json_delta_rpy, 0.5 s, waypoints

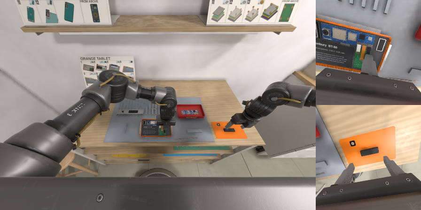R 414 -472 80, 0 0 -100, 1 -100 0, 86. L 436 -47 25, 0 0 -100, 0 -100 0, 0. Base. Head 0 52. Camera 125 0 668, 62 0 -79, 0 -100 0

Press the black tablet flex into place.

{"right": {"position": {"x": 0.3, "y": 0.0, "z": -0.3}, "rotation": {"roll": 0.0, "pitch": 0.1, "yaw": 0.0}}, "left": {"position": {"x": -9.3, "y": 0.4, "z": 5.8}, "rotation": {"roll": 0.0, "pitch": 0.1, "yaw": 0.0}}, "base": {"forward": -0.1, "left": 0.0, "turn_left": 0.0}}
